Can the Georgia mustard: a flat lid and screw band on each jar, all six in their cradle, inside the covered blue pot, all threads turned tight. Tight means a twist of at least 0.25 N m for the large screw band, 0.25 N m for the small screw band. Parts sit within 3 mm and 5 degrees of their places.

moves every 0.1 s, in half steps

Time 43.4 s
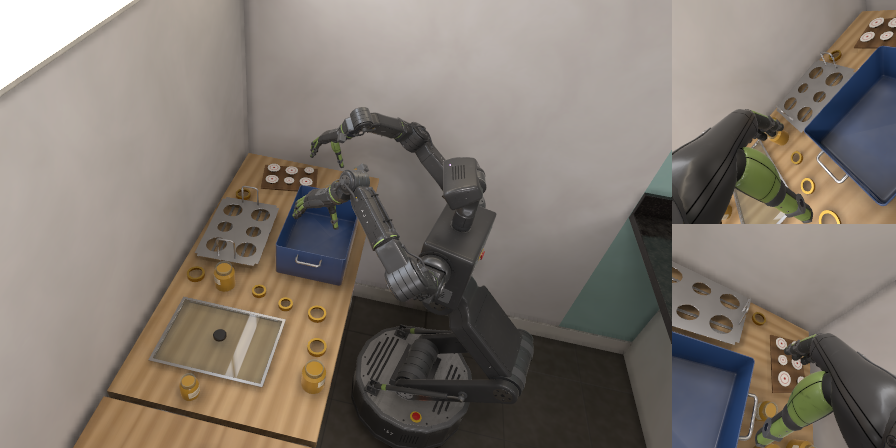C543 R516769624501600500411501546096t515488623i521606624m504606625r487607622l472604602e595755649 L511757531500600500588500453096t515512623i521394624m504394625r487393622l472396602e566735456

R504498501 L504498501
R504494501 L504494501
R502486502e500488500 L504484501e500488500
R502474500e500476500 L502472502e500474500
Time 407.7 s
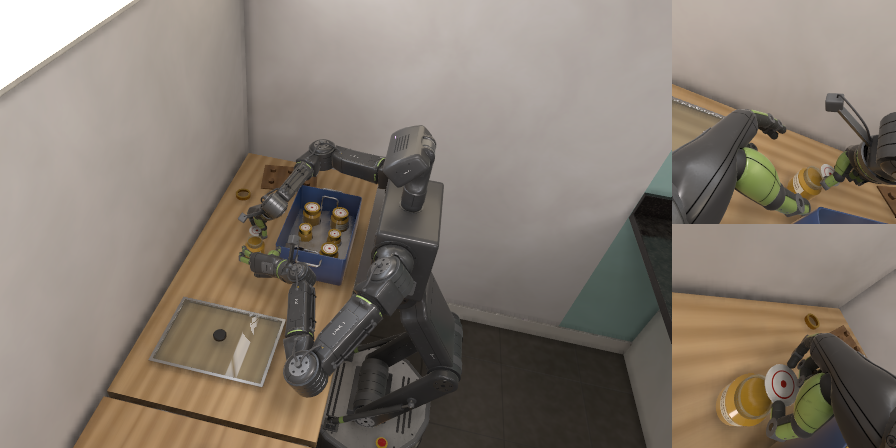C543 R459812569500600500446500584030t515516608i516577608m506545564r490541557l478541552e512757613 L468788526486543589599500516090t515506624i523401625m506401625r490460566l479461560e509775412

hold
hold
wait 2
R503500504
hold
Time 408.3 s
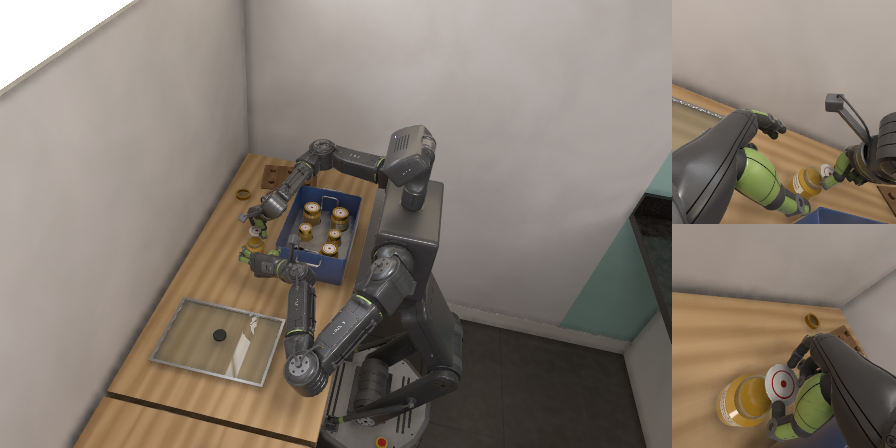C543 R459812569500600500446500584030t515516608i516577608m506545564r490541557l478541552e512757613 L468788526486543589599500516090t515506624i523401625m506401625r490460566l479461560e509775412

Rt501503499r499501500
R503498504
hold
R502498502
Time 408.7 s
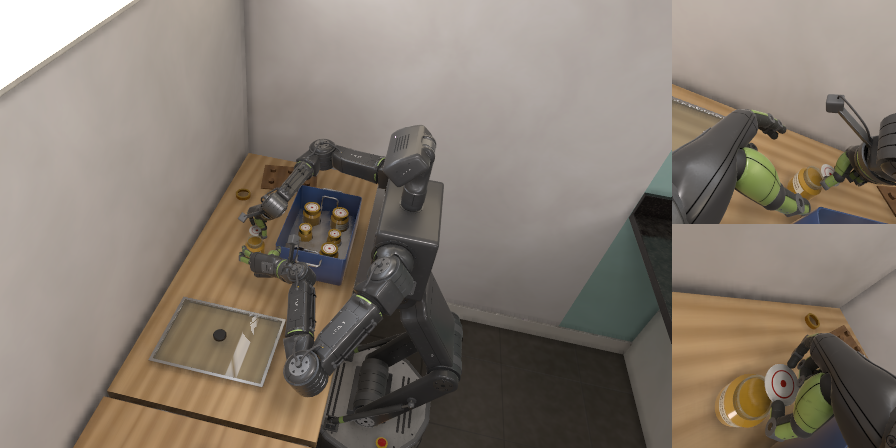C543 R459813570500600500446500584030t516516608i516577608m506545564r490542557l478541552e513757614 L468788526486543589599500516090t515506624i523401625m506401625r490460566l479461560e509775412

R500498492
R499500478
R497502468
R497502468e484492471
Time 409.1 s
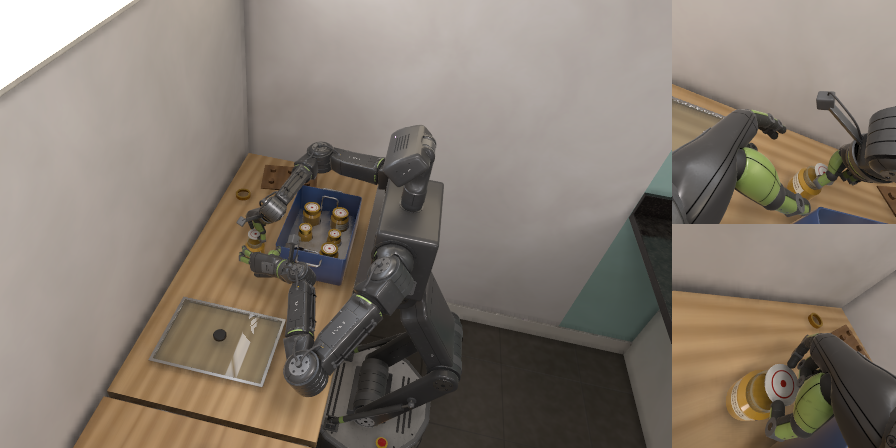C543 R459813565500600500446501584030t516516608i516577608m506545564r490542557l478541552e511757610 L468788526486543589599500516090t515506624i523401625m506401625r490460566l479461560e509775412

R499502478e487488478
R500504492e494488491
R502510502e497492496
R503508504e500498500
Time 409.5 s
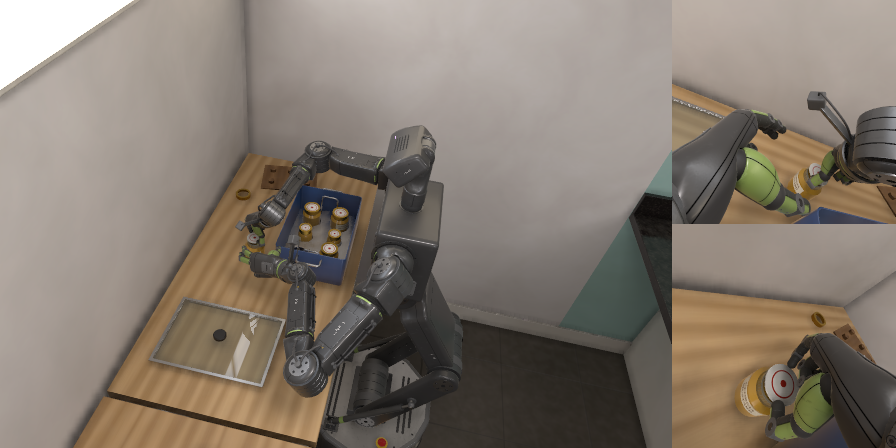C543 R458815563500600500446500584030t516516608i516577608m506545564r490542557l478541552e509755607 L468788526486543589599500516090t515506624i523401625m506401625r490460566l479461560e508775412

R502508502
R502508500
hold
R502500502
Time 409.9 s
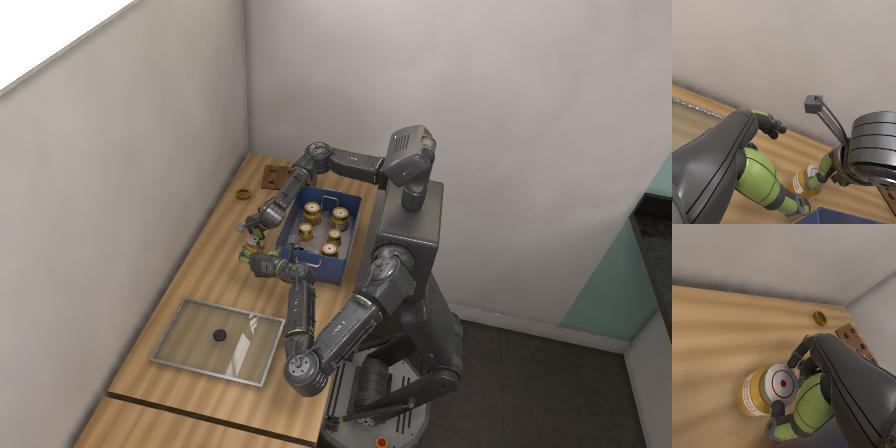C543 R458817563500600500446500584030t516516608i516577608m506545564r490542557l478541552e509756607 L468788526486543589599500516090t515506624i523401625m506401625r490460566l479461560e509775412

hold
hold
Rt500501500i500499500 L496502519500502500500
Rt501500500i500499500 L485508538500504500500
Rt499498502i499502503 L474514561500510500500
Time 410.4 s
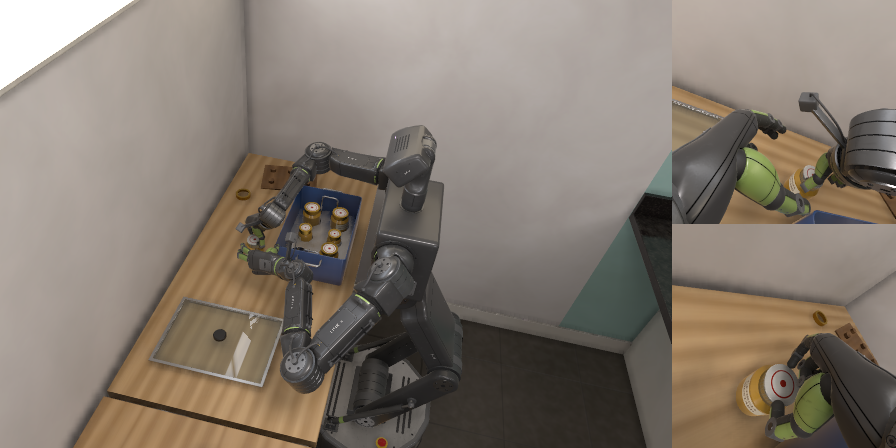C543 R458816563500600500446500584030t517516608i516577609m506545564r490542557l478541552e509756607 L466790531488543589599500514090t515506624i523401625m506401625r490460566l479461560e506776415

L466522572500514500500
Rt499498503m500500502r500499502l500499501 L464536575500516500500e463518559
Rt500498501i500501501m500499505r500498503 L471552565498514502500e474522552
Rt500499501i500501501m500500506r501497504l501498503 L484570542498510502500e495534538
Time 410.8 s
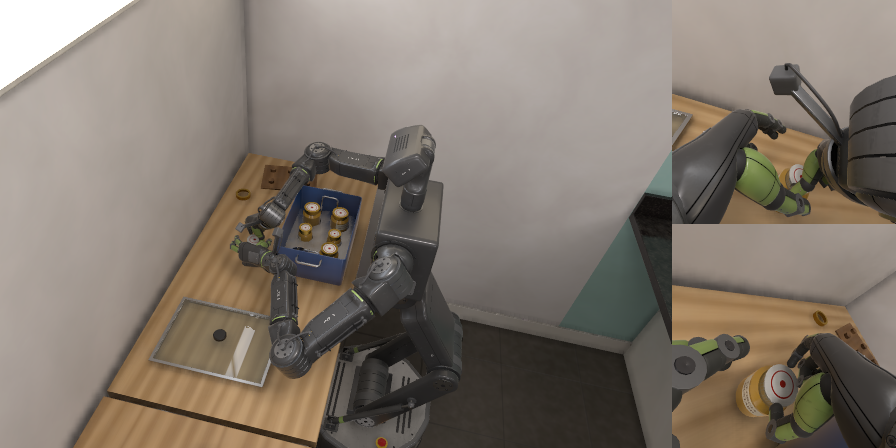C543 R458817563500600500446501584033t516514611i515580612m506544568r490540560l478540553e509756607 L458799545497544590600500503090t515506624i523401625m506401625r490460566l479461560e499781427

R504494499t500499500i500501500m500500506r501498503l501498503 L496584519500506500500e515546522
R504480499t499499500i500501500m500500505r500500502l501499505 L501586504e523548512
R502462502r500500502 L502574500e524542509
R500452508r500500502 L502554500e520532508
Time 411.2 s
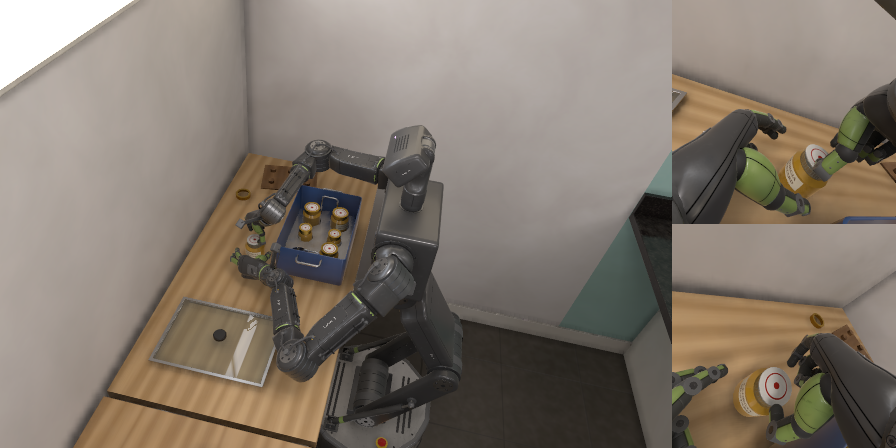C543 R458811563500600500446500584035t515513611i515581612m506544573r490539563l479539558e509754608 L458816546499544590600500501090t515506624i523401625m506401625r490460566l479461560e503790430

R498456519500498500500m500500501r500500502l500500502e505462513 L502538502e514522507
R492474540e512460528 L502520502
R486494562500496500500r500501501e520478537
R480512582500494500500r500501501e528496549
